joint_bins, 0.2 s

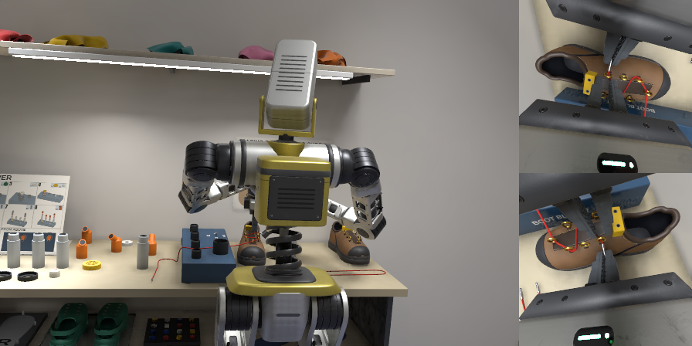R joints 39 26 -44 88 68 -67 -52, 507 -41 90, 20 63 -75, 98 -10 17, 4. L joints 58 6 -60 77 43 -98 -40, 509 2 116, 18 -2 -98, -98 11 -18, 13. Torso joints 455. Base. Camera -1253 268 554, 98 -15 -13, -15 -99 6

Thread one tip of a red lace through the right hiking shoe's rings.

125 133 130 128 132 129 123 0 130 127 129 129 129 125 129 30 128 128 128 128
